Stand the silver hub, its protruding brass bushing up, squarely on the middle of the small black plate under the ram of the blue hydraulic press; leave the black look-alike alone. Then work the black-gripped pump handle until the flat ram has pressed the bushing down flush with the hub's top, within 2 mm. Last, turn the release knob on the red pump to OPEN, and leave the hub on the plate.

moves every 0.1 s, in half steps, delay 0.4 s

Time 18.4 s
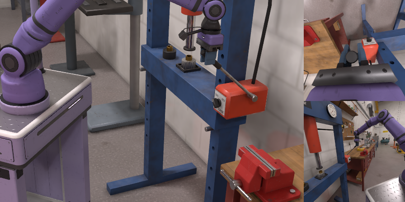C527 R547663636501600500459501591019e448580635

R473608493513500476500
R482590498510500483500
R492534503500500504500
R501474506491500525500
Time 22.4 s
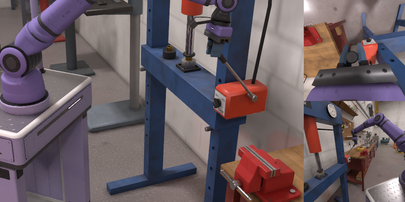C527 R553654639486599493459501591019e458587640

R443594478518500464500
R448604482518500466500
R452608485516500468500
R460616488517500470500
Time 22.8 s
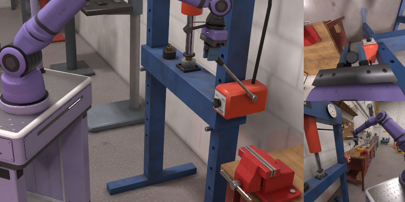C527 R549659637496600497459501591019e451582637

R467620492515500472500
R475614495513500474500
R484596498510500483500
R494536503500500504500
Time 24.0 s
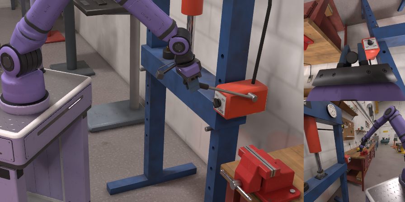C527 R538681632526596511459501591019e438575627

R543450521493500523500
R505500505502500500500
R466550488511500477500e454466467
R445582478516500466500
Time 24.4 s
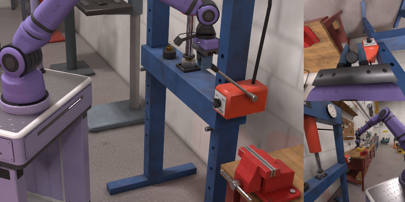C527 R547662636499600499459501591019e449579638

R445594480518500466500
R448604482518500466500
R452610485516500468500
R460614488515500470500
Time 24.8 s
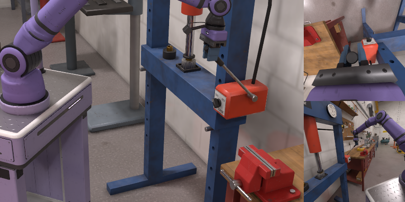C527 R549659637496600497459501591019e451581638

R467618492515500472500
R475614495513500474500
R484598498510500481500
R494538503500500504500
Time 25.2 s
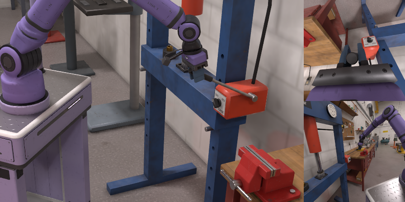C527 R539678632525596510459501591019e439575628

R503472508491500527500
R514432515486500538500
R520422514484500538500
R528422519486500536500
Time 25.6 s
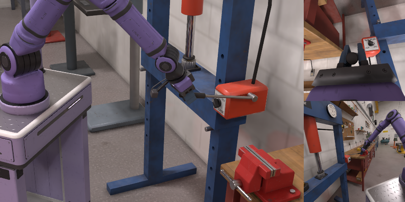C527 R535697630547586520459501591019e437582611

R535422520486500534500
R543424521486500534500
R547428523488500532500
R549436524489500529500
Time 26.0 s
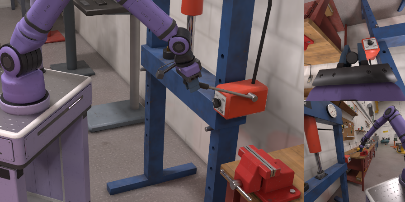C527 R538681632526596511459501591019e439575628

R543452521492500521500
R505500505502500500500
R466550488511500477500
R445582478516500466500
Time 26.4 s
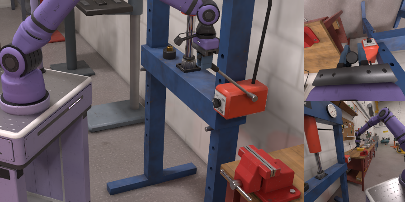C527 R547662636498600499459501591019e449579638

R443596480518500464500
R448604482518500466500e452480449
R452610485516500468500e467496441
R460616488517500470500
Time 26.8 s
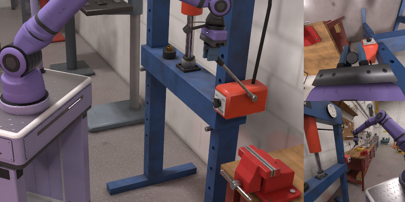C527 R549659637496600497459501591019e451581639

R467618492515500472500
R477616495513500474500
R484600500510500483500
R495536505500500504500
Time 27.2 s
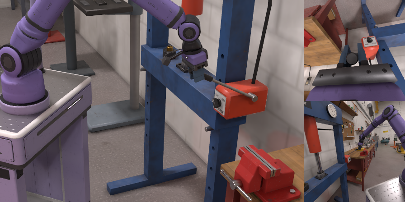C527 R539678632525596510459501591019e439575629

R505472507491500525500
R514432515486500536500
R522424516484500538500
R528420519484500538500
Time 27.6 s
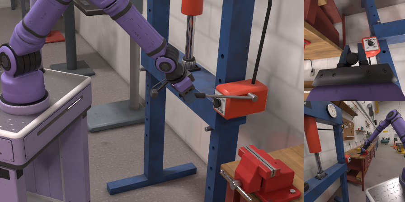C527 R535697630547586520459501591019e437582611

R535424520486500534500
R543422523486500534500
R549426524488500532500
R549436524489500529500
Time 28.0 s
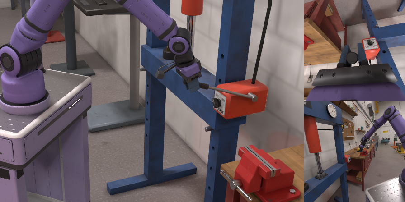C527 R538681632526596511459501591019e439575628

R547448523491500525500
R528472515495500513500
hold
hold
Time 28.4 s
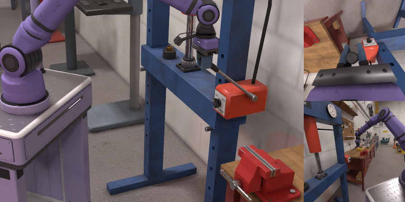C527 R547662636499600499459501591019e449579638

R479532492508500485500
R456562483515500472500
R443584478516500466500
R452578483515500472500
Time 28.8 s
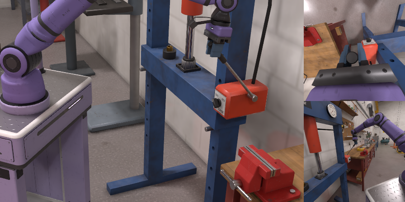C527 R553654639486599493459501591019e457586642

R488524499504500498500
R524466515493500523500
R545444525488500532500
R545448523489500529500
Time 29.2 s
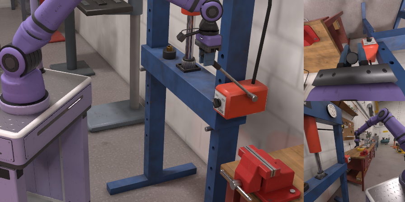C527 R546663636504600501459501591019e447578637

R528472515494500517500
R507496505498500504500
hold
R500502502
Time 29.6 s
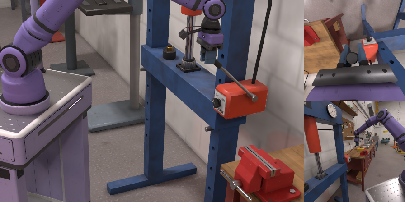C527 R550658637495600497459500591019e452581640

R500502502502500500528
hold
R500500502
hold
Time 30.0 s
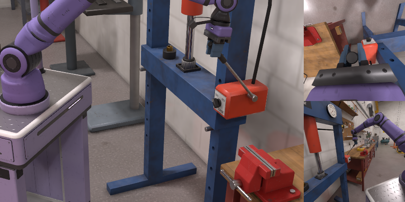C527 R553654639487599494459501591019e457586642

R494496499
R475492491
R454488481498500498500
R431502478492494485500
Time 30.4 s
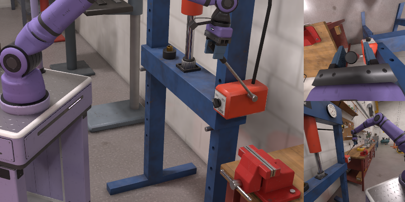C527 R554655639487599494459500591047e458586642

R423528481487486471500e403426495
R443554497487478457500e415440494
R475576513490472449500
R489592525494468448500
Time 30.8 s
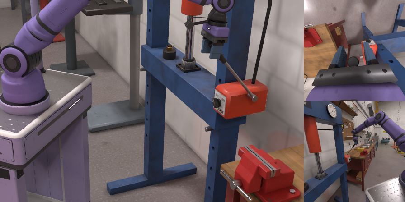C527 R549654637487599494459500591047e453582641

R497586527498468450500
R499578528500470450500
R499578530504472451500
R500576532509472453500
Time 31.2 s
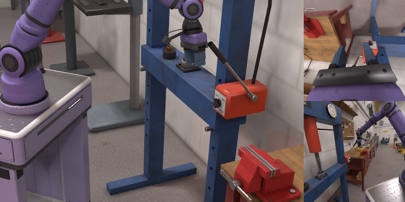C527 R538665636519597486449522583047e435569641

R504576534513472452500e562536533
R510576537514474448500e577556485
R516574534514476444500e588578445
R527566539515476442500e598598438
